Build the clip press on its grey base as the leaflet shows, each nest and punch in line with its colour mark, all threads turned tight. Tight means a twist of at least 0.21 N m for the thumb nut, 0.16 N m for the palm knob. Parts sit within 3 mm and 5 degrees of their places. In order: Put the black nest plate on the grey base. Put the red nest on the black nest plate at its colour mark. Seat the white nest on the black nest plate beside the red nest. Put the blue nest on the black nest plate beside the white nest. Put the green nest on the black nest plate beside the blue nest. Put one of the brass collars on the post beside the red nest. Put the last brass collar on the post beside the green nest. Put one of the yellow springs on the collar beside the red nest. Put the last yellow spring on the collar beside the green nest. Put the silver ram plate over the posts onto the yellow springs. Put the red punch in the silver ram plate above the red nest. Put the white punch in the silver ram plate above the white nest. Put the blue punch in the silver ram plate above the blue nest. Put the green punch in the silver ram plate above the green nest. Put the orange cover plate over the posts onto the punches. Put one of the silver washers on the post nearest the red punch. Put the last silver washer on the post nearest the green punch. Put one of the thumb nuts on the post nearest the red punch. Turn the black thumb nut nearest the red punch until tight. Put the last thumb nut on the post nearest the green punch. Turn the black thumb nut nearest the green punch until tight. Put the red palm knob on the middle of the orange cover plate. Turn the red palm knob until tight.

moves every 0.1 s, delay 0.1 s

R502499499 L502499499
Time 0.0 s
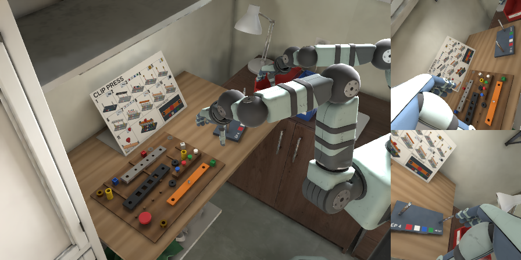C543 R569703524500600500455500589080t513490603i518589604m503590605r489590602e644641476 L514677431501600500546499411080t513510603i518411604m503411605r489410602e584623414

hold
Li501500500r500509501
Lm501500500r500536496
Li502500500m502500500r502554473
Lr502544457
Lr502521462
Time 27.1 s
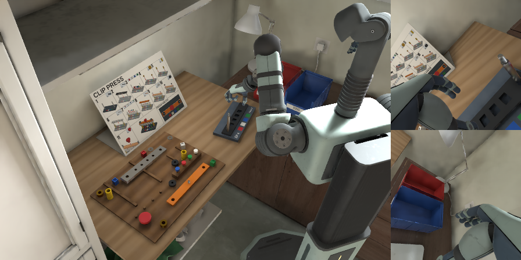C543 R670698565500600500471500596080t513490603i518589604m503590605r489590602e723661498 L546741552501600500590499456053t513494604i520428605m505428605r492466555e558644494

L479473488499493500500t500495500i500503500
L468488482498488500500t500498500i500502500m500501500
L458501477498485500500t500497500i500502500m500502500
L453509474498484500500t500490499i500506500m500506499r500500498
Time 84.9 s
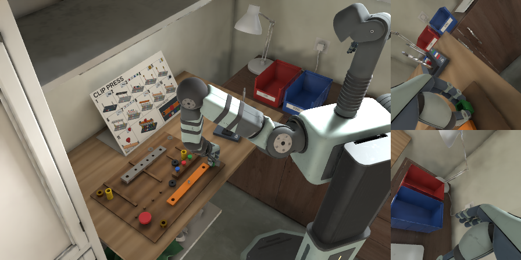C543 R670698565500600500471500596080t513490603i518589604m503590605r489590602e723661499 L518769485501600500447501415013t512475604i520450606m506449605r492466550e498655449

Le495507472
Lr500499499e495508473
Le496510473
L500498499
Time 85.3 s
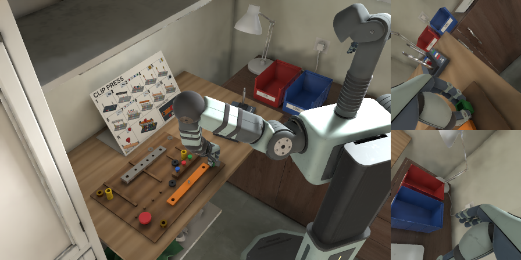C543 R670698565500600500471500596080t513490603i518589604m503590605r489590602e723661499 L519769484502600500446501416013t513475604i520450606m506449605r492466548e496658437

L500496499
L500490499t503481493r500499499
L500483500e510480509
L500476502500499501500e517471518
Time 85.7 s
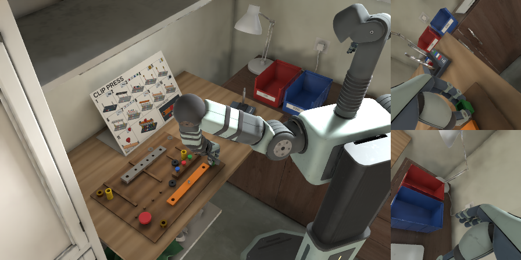C543 R670698565500600500471500596080t513490603i518589604m503590605r489590602e723661499 L518767485502600500447501415013t513475604i520450606m506449605r492465548e496658433

L501471506500497500500e522467521
L502470514501492500500e525468523
L502471524501487500500e526472528
L502476534500482500500e527476538
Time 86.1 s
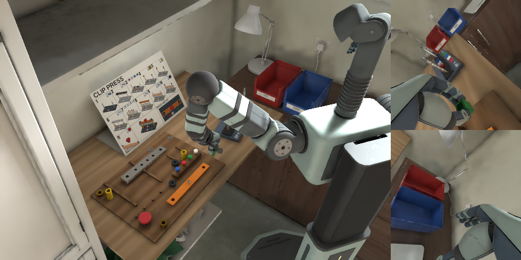C543 R670698565500600500471500596080t513490603i518589604m503590605r489590602e723661499 L518755489501600501454501411013t513475604i520450606m506449605r492465547e505645441

L502481544500477500500e528482543
L502485550500474500500e529487541
L502486552501473500500e532489538
L503486552501472500500
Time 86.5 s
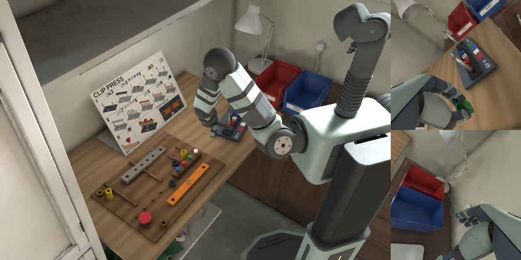C543 R670698565500600500471500596080t513490603i518589604m503590605r489590602e723661499 L519748508501600499485499401013t513475604i520450606m506449605r492465547e517636457

L506486551501471500500
L512486549501472500500
L518486547501472499500
L525486544501472499500
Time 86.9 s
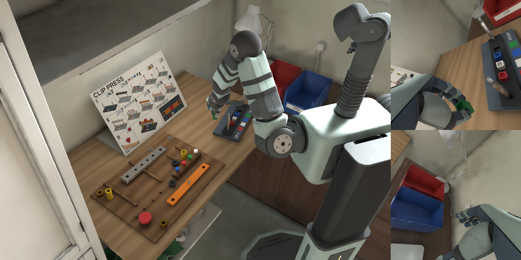C543 R670698565500600500471500596080t513490603i518589604m503590605r489590602e723661499 L524741532500600499530499405013t513475604i520450606m506449605r492465547e544632477

L530486540501471500500e560504521
L535486537501471500500e549507516
L537486536501471500500e531510514
L536487536501472500500e518515518
